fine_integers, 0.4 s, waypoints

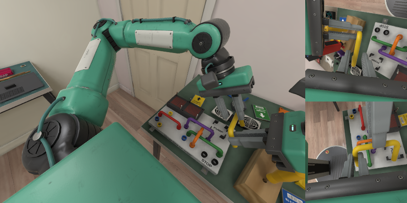R 360 -11 200, -2 60 -80, 100 2 -1, 10. L 404 24 230, 1 -61 -79, -2 79 -61, 26. Base. Camera 114 55 477, 51 48 -71, 68 -73 0
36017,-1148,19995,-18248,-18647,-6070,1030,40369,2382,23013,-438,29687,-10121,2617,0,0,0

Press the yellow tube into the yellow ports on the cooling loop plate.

36011,-1146,20004,-18246,-18646,-6073,0,40344,1420,21748,-444,29683,-10122,2617,9,-10,1
